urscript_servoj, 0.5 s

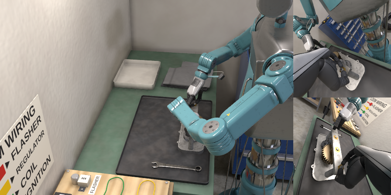R joints 25 44 -52 126 38 -63 9, 342 -104 109, -1 -1 -100, 59 81 -1, 4, tips 18 33 106, 18 60 108, 7 43 65. L joints 62 44 -86 106 94 -57 -59, 340 106 107, 0 1 -100, 35 93 1, 5, tips 18 -33 106, 18 -61 107, 6 -44 64. Torso joints 392. Base. Camera 291 1300 1089, 17 -82 -56, -98 -18 -3
servoj([0.4393, 0.7598, -0.9136, 2.1986, 0.6715, -1.1069, 0.1550]) # right
rq_move(244) # right
set_thumb([0.018, 0.033, 0.106]) # right
set_index([0.018, 0.060, 0.108]) # right
set_middle([0.007, 0.043, 0.065]) # right
servoj([1.0828, 0.7629, -1.4974, 1.8424, 1.6472, -0.9898, -1.0383]) # left
rq_move(242) # left
set_thumb([0.018, -0.033, 0.106]) # left
set_index([0.018, -0.061, 0.107]) # left
set_middle([0.006, -0.044, 0.064]) # left
set_torso([0.392])
set_base([0.000, 0.000, 0.0000])

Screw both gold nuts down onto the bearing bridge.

servoj([0.1708, 0.3440, -0.8590, 2.2501, -0.2599, -1.7294, 1.0075]) # right
rq_move(255) # right
set_thumb([0.018, 0.036, 0.105]) # right
set_index([0.019, 0.054, 0.105]) # right
set_middle([0.007, 0.045, 0.063]) # right
servoj([1.2084, 0.4108, -1.5901, 1.4978, 1.7930, -1.5935, -1.9648]) # left
rq_move(255) # left
set_thumb([0.018, -0.040, 0.103]) # left
set_index([0.020, -0.054, 0.104]) # left
set_middle([0.006, -0.045, 0.063]) # left
set_torso([0.393])
set_base([0.000, 0.000, -0.0001])
